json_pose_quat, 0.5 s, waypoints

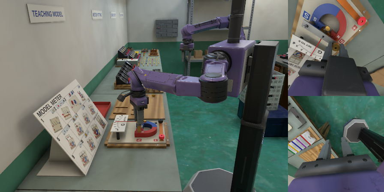R 421 -245 244, 0 0 -100, -97 -22 0, 35. L 317 502 101, 0 0 -100, -86 51 0, 26. Base. Camera -219 1217 558, 54 -76 -35, -82 -57 -2
{"right": {"position": [0.421, -0.245, 0.244], "rotation": [0.002, -0.782, 0.623, 0.000], "gripper": 0.035}, "left": {"position": [0.317, 0.502, 0.101], "rotation": [0.000, -0.493, 0.870, -0.001], "gripper": 0.026}, "base": [0.000, 0.000, 0.000]}

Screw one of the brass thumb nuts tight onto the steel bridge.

{"right": {"position": [0.420, -0.245, 0.244]}, "left": {"position": [0.317, 0.501, 0.100], "rotation": [-0.001, 0.053, 0.999, -0.001], "gripper": 0.000}}
